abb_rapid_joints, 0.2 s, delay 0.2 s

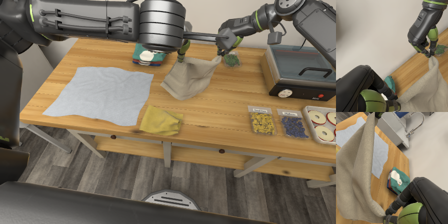R joints 84 32 -73 66 107 -64 -55, 627 -113 1067, 20 8 -98, 16 98 12, 0, tips 15 39 125, 16 52 126, 6 45 63, -10 43 56, -22 42 51. L joints 102 27 -87 120 51 -91 88, 490 26 1138, 26 -2 -97, -96 7 -26, 0, tips 15 -42 126, 16 -56 127, 7 -45 63, -10 -43 56, -22 -41 51. Torso joints 470. Base. Head 8 56. Camera 107 10 1427, 54 8 -83, 14 -99 0
T_ROB_R: MoveAbsJ [83.9,32.2,-73.0,66.3,107.0,-64.2,-55.4], vmax, fine, tool0;
T_ROB_R: g_MoveTo 0.0;
T_ROB_R: Set_thumb [14.6,38.9,125.3];
T_ROB_R: Set_index [16.4,52.3,125.9];
T_ROB_R: Set_middle [6.2,44.9,62.8];
T_ROB_R: Set_ring [-10.0,43.2,55.8];
T_ROB_R: Set_little [-21.9,41.7,50.6];
T_ROB_L: MoveAbsJ [101.8,27.0,-87.0,120.5,50.6,-90.9,88.2], vmax, fine, tool0;
T_ROB_L: g_MoveTo 0.0;
T_ROB_L: Set_thumb [15.1,-41.7,125.8];
T_ROB_L: Set_index [16.1,-55.9,126.8];
T_ROB_L: Set_middle [6.6,-44.8,62.8];
T_ROB_L: Set_ring [-9.8,-42.9,55.8];
T_ROB_L: Set_little [-21.9,-41.5,50.9];
Set_torso [470.3];
Set_base [0.0,0.0,0.0];
Set_head [8.1,55.9];

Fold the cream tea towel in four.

T_ROB_R: MoveAbsJ [82.2,38.0,-75.0,78.2,100.4,-54.6,-38.4], vmax, fine, tool0;
T_ROB_R: g_MoveTo 0.1;
T_ROB_R: Set_thumb [17.1,59.9,117.4];
T_ROB_R: Set_index [20.5,31.4,117.1];
T_ROB_R: Set_middle [6.2,44.9,62.7];
T_ROB_R: Set_ring [-10.1,43.5,55.6];
T_ROB_R: Set_little [-21.5,41.7,50.6];
T_ROB_L: MoveAbsJ [101.6,32.1,-84.2,119.0,48.0,-80.2,78.1], vmax, fine, tool0;
T_ROB_L: Set_thumb [17.1,-64.0,117.8];
T_ROB_L: Set_index [20.0,-31.3,116.6];
T_ROB_L: Set_middle [6.6,-44.5,63.4];
T_ROB_L: Set_ring [-9.9,-43.1,55.7];
T_ROB_L: Set_little [-21.4,-41.0,51.6];
Set_base [0.1,0.1,0.0];
Set_head [7.9,55.9];
